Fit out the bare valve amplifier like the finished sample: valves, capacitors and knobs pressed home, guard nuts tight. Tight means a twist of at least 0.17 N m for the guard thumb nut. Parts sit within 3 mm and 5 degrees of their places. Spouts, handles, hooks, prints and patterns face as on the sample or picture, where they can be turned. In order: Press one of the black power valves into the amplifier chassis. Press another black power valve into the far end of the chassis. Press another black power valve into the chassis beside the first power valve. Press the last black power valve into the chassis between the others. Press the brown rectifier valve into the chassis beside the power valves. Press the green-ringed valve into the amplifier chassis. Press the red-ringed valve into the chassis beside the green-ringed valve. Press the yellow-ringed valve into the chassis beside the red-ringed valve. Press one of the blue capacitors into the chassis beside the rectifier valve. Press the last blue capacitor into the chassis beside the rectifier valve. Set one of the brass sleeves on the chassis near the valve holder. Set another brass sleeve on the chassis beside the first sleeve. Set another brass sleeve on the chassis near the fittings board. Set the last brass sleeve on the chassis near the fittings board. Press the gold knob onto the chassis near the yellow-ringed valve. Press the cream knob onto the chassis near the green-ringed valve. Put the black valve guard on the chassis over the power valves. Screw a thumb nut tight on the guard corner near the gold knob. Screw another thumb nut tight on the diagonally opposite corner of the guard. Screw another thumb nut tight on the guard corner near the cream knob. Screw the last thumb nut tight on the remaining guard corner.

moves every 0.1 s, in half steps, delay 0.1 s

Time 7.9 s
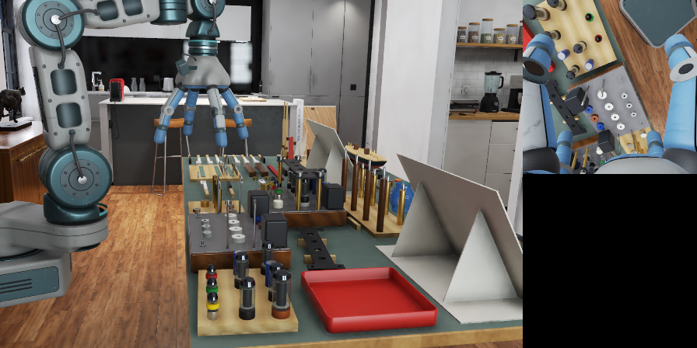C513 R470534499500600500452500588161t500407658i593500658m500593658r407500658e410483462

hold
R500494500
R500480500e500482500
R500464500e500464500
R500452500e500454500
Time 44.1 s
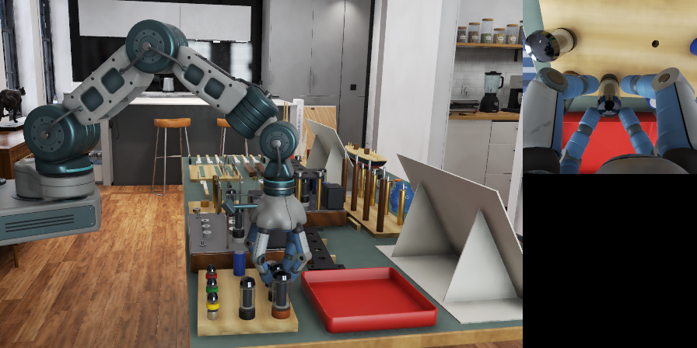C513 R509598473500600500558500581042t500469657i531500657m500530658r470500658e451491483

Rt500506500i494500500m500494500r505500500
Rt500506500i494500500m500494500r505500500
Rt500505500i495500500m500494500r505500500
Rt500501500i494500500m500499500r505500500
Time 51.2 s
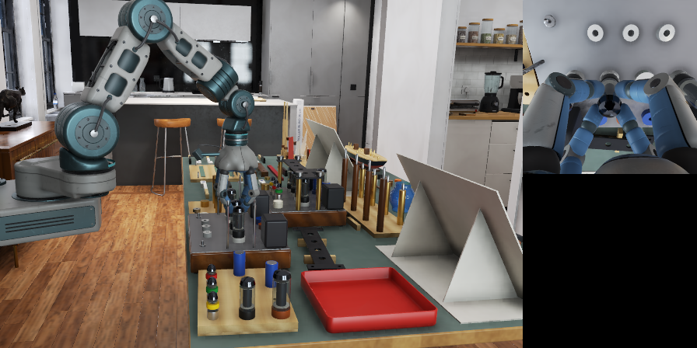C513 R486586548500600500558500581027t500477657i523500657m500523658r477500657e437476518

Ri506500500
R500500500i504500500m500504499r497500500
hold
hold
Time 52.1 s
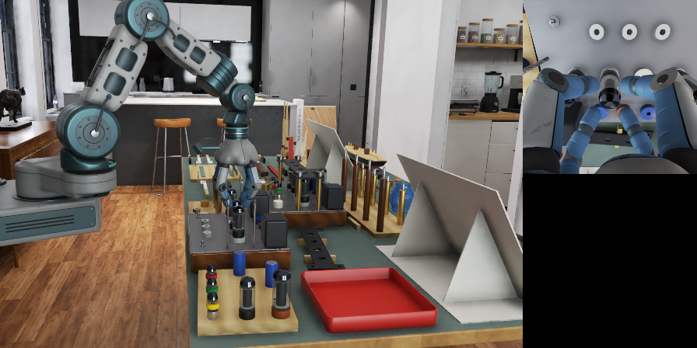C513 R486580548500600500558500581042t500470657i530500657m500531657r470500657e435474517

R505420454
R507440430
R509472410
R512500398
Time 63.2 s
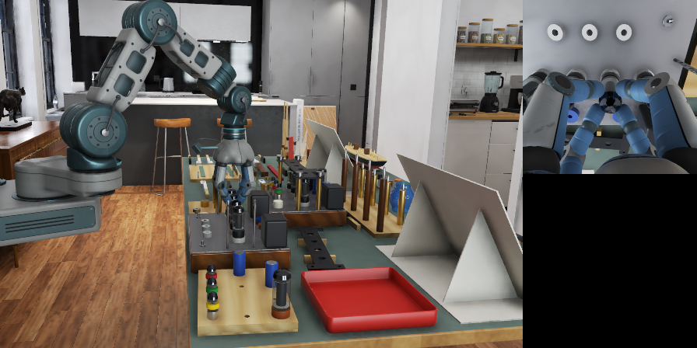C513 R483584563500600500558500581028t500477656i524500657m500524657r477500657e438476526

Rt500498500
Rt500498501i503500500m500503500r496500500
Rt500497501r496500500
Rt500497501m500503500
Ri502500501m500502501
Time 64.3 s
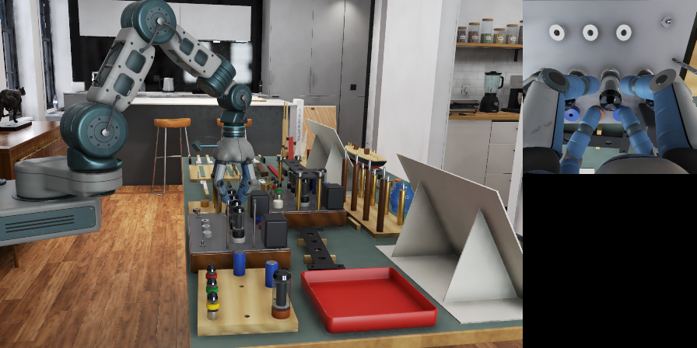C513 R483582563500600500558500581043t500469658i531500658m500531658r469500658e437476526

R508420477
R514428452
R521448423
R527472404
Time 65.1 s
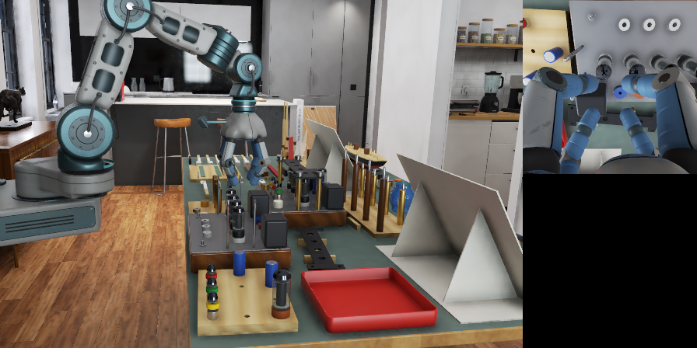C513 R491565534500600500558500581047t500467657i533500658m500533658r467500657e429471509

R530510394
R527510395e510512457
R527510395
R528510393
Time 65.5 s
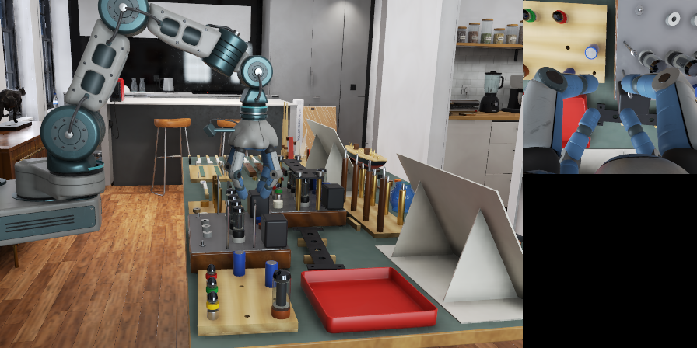C513 R497567511500600500558500581047t500467657i533500658m500533658r467500657e431473501

R531508394
R529508396
R528510393
R527512395
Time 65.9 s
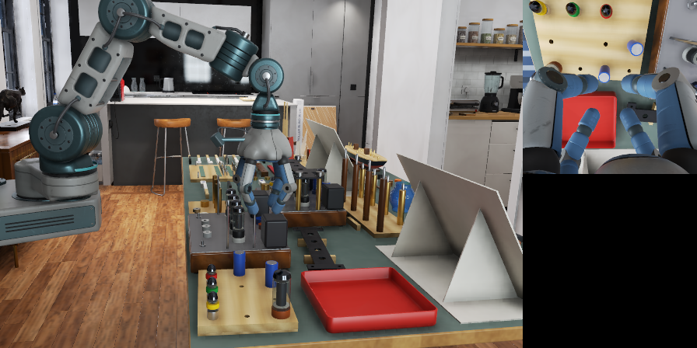C513 R503569488500600500558500581047t500467657i533500658m500533658r467500657e436476493

R529514396
R529522398
R527534404
R523546423
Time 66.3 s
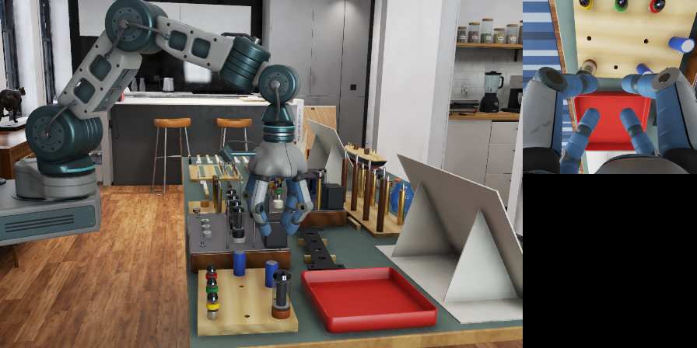C513 R509573466499600500558500581047t500467657i533500658m500533658r467500657e442482484

R513552454
R507542479e510524484
R501520494
R500504500
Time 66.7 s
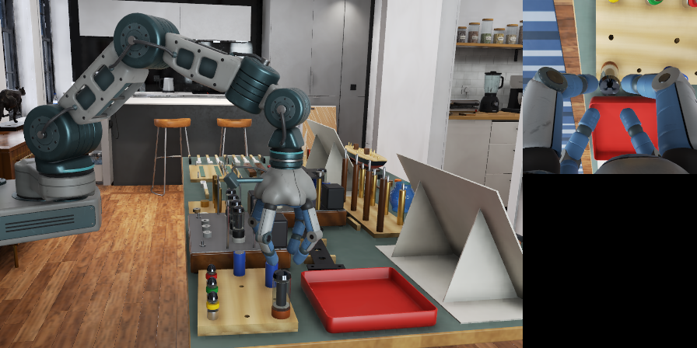C513 R512582457500600500558500581047t500467657i533500658m500533658r467500657e448489477

hold
hold
hold
R500518500
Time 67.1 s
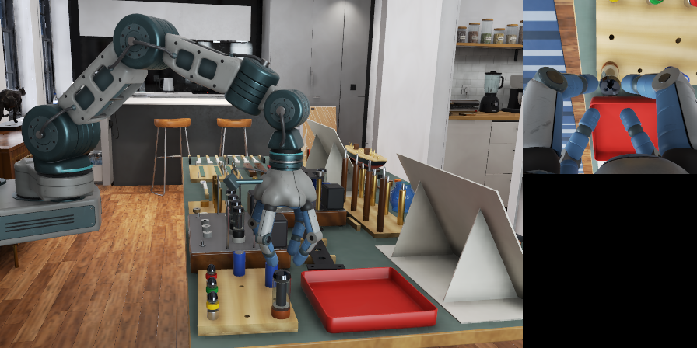C513 R512582457500600500558500581047t500467657i533500658m500533658r467500657e448489477

R500536502500502500500
R500548502
R500546500
R498540500
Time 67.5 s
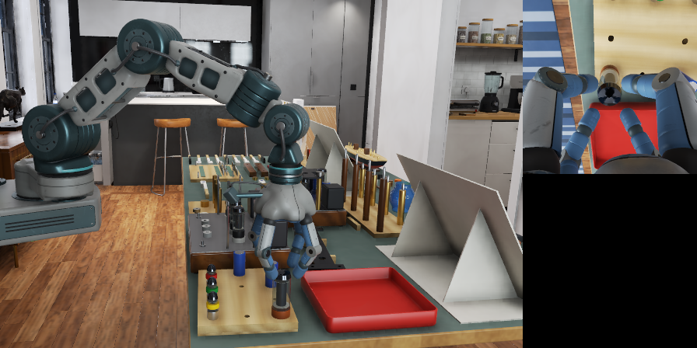C513 R512590457500600500559500581047t500467657i533500658m500533658r467500657e450492477

R498530500
R500516500
R500504500
hold
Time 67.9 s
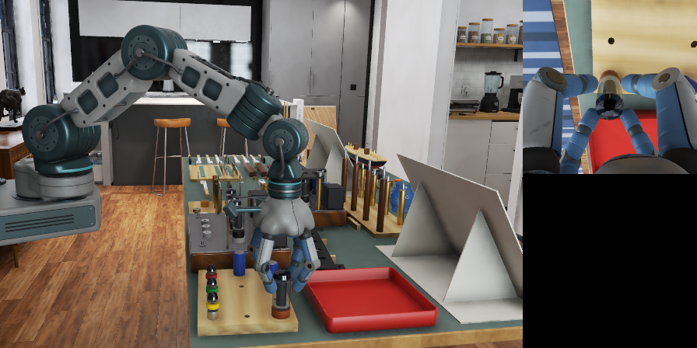C513 R511595457500600500559500581047t500467657i533500658m500533658r467500657e451494476

hold
Rt500505500i494500500m500494500r505500500
hold
Rt500505500i494500500m500494500r505500500
Rt500505500i494500500m500494500r505500500
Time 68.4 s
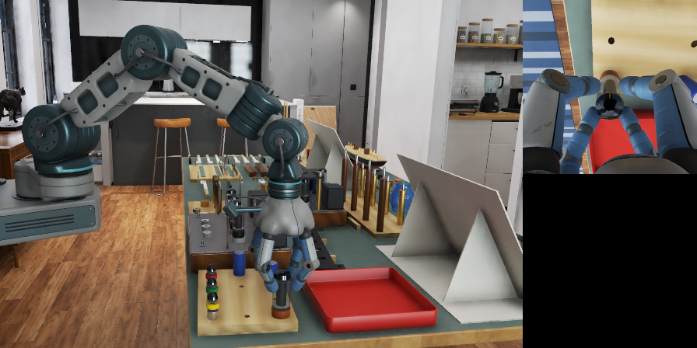C513 R511595457500600500559500581038t500472657i528500658m500528658r471500657e451494476

Rt500505500i494500500m500494500r505500500
Rt500505500i494500500m500494500r505500500
Rt500506497i490500495m500490495r509500496
Rt500518490i471500483m500471483r528500484
Rt500529481i456500467m500456467r543500468
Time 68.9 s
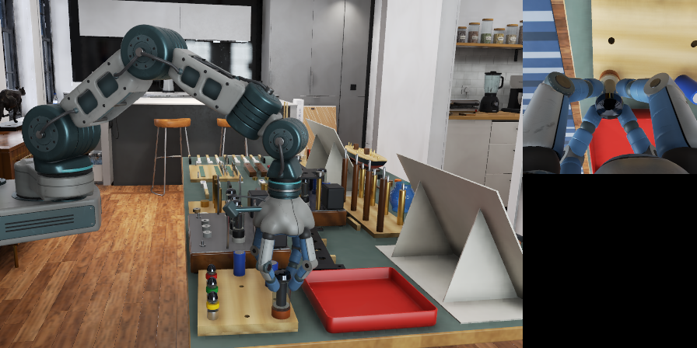C513 R511595457500600500559500581029t500476657i523500658m500524658r475500658e451494476

Rt500532479i453500462m500453462r546500464
Rt500531480i454500463
hold
Rt500530481
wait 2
R500476500
R499448504
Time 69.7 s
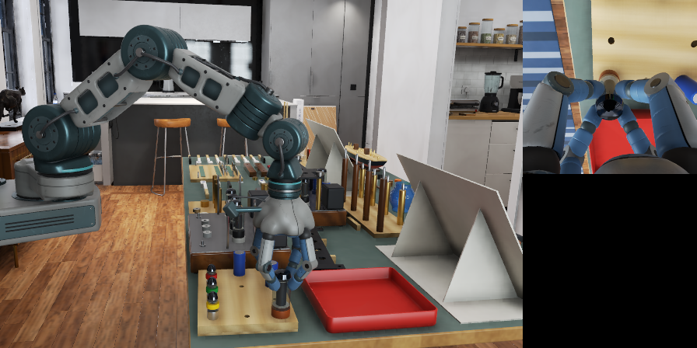C513 R511595457500600500559500581027t500477656i522500657m500523657r477500657e451494476

R497422520
R497412540
R497420565
R494436585
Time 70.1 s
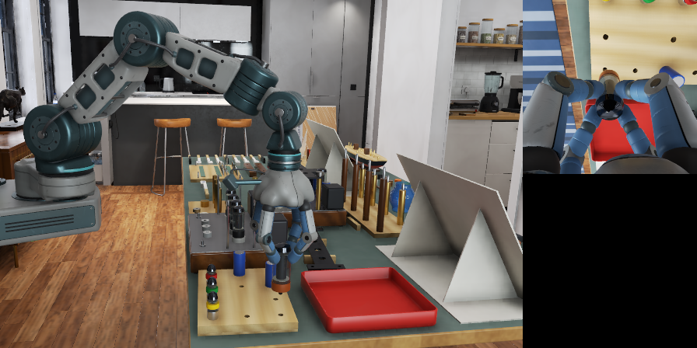C513 R511581461500600500559500581027t500477656i522500657m500523657r477500657e447487480

R494456601
R493470607e481480545
R492478609
R491480607
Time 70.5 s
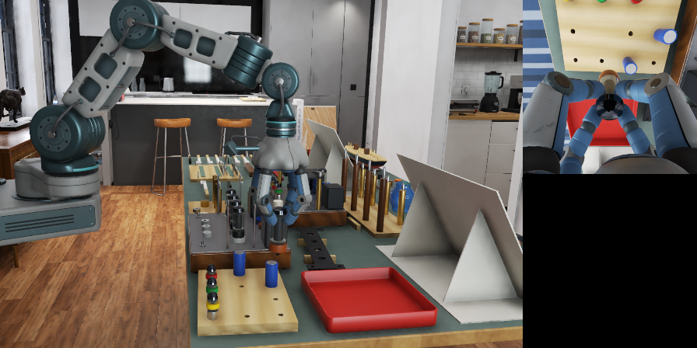C513 R510570482500600499559500581027t500477656i522500657m500523657r477500657e442480489

R492482609
R494482612
R492482611
R492482611
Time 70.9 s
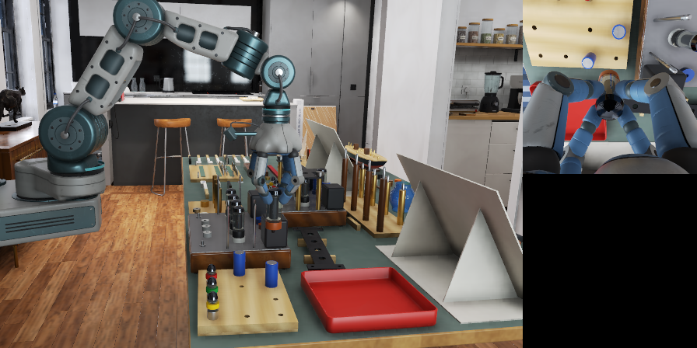C513 R508566505500600499559500581027t500477656i522500657m500523657r477500657e440477499

R492482609
R492482609
R492482609
R494486610
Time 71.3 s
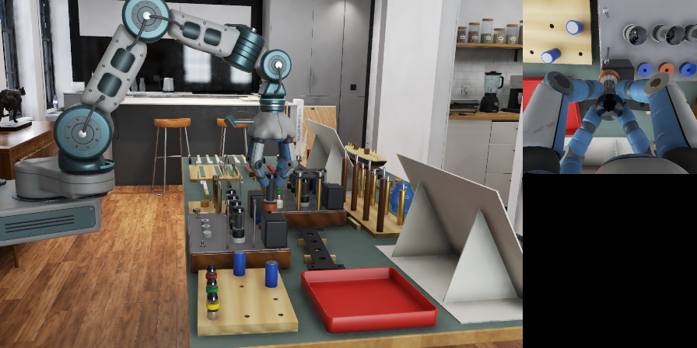C513 R507562528500600499559500581027t500477656i522500657m500523657r477500657e440475510

R493502607e514510546
R492522603
R494550583
R498572561
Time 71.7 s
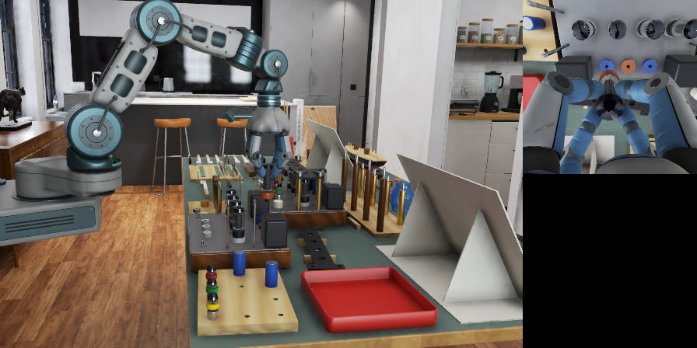C513 R505563551500600499559501581027t500477656i522500657m500523657r477500657e443477520

R498574533
R498558510
R498530501
R500510500
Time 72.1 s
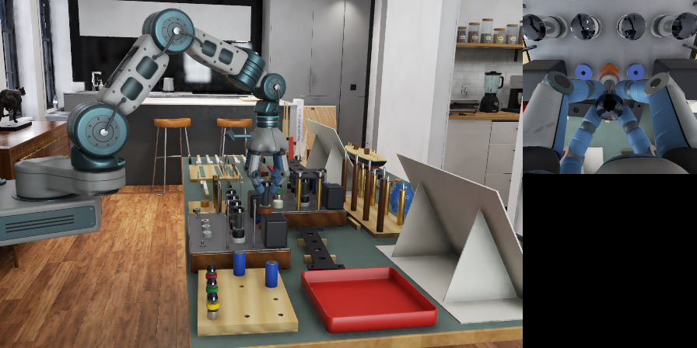C513 R505577559500600499559501581027t500477656i522500657m500523657r477500657e448481527

hold
hold
R502504499
R502510499
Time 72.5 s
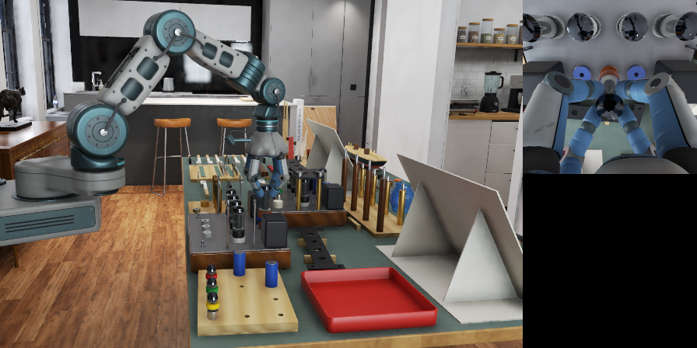C513 R505578559500600500559500581027t500477656i522500657m500523657r477500657e448481527

R502512499
R500512500
R500512500
R498516500
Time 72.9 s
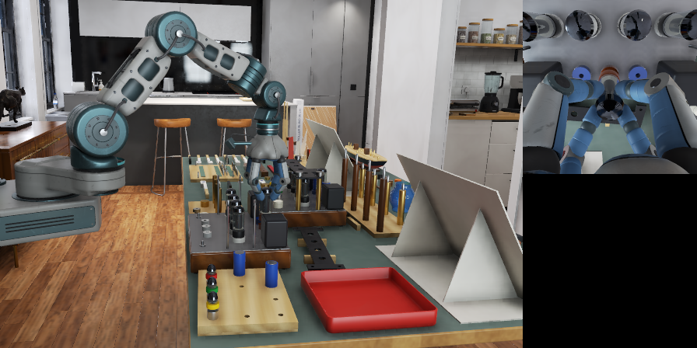C513 R505581559500600500559500581027t500477656i522500657m500523657r477500657e449482528

R499520498
R499522498
R499524498
R500530498t500529482
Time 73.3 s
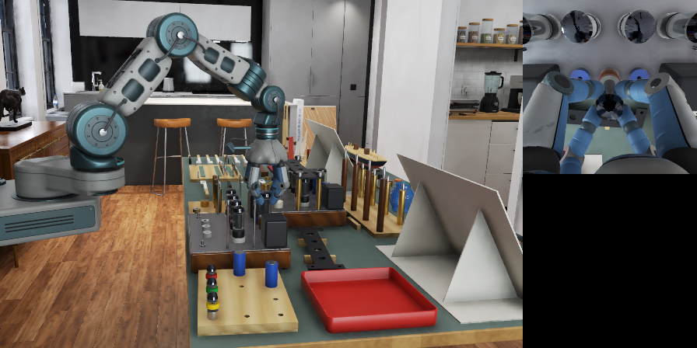C513 R505583559500600500559500581027t500477656i522500657m500523657r477500657e450483528

R500530498t500530480m500454463
hold
R502520499
R500510498
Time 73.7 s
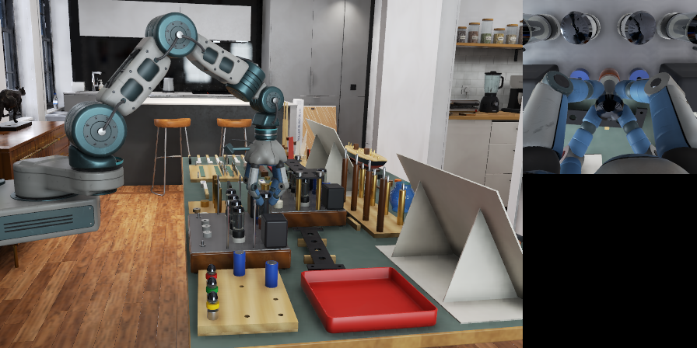C513 R505584559501600501559499581027t500477655i522500657m500522657r477500656e450483528

R502504499
R502502499
R502500499
hold
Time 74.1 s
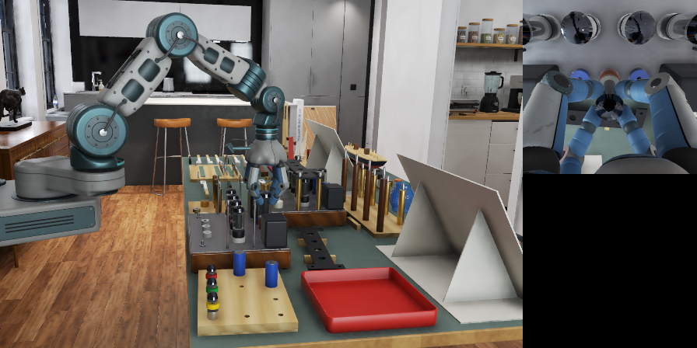C513 R505584559500600500559500581027t500477655i522500657m500523657r477500656e450483528

hold
R502498499
R502496499
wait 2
Rt500516492i474500485m500474485r526500486
Rt500499500i501500500m500499500r501500500
Rt500498500i502500500m500502500r498500500
Rt500496500i503500500m500504500r496500500
Ri503500499m500503499r496500499
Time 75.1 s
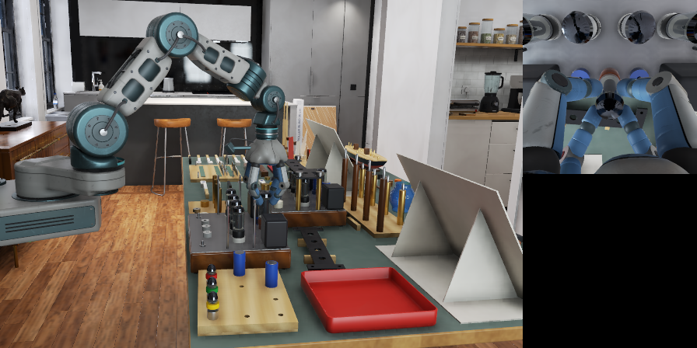C513 R505583559500600500559500581032t500474656i526500658m500525658r474500657e450483528

Rt500498500
Rt500501500
Rt500501500m500501500
Rt500499501i503500501m500503501r499500501
Rt500497501m500503501r498500501
Rt500497501
Ri502500500m500502500
Rt500498500
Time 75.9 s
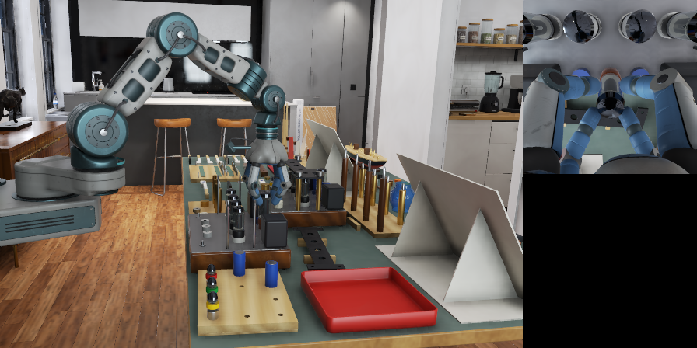C513 R505583559500600500559500581041t500470657i530500657m500530658r470500657e450483528

R500484500t500499500
R500454500
R496430491
R492418475
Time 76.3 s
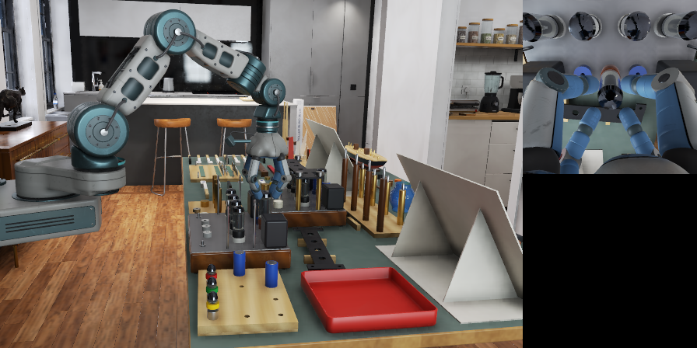C513 R505577559500600500559500581044t500469657i531500657m500531657r469500657e449481527

R485428449
R476452420
R470478400e455482432
R468494392
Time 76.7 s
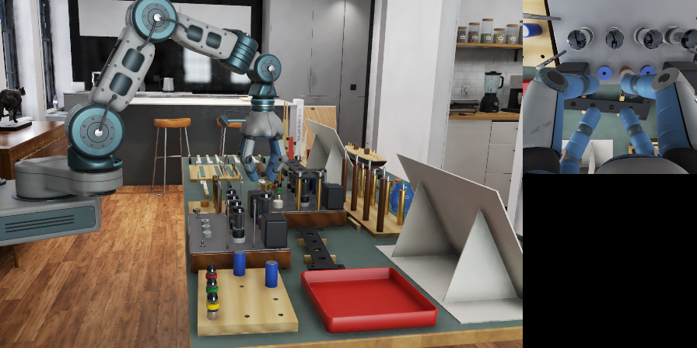C513 R501564546500600500559500581044t500469657i532500657m500531657r469500657e440475519

R469506390
R468510392
R468512394500498500500
R466510391
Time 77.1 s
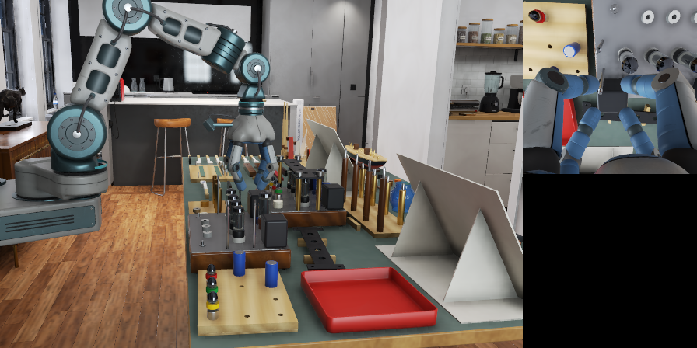C513 R494565523500600500559500581044t500469657i532500657m500531657r469500657e431472505

R468510392
R468510392
R468512392
R468514392
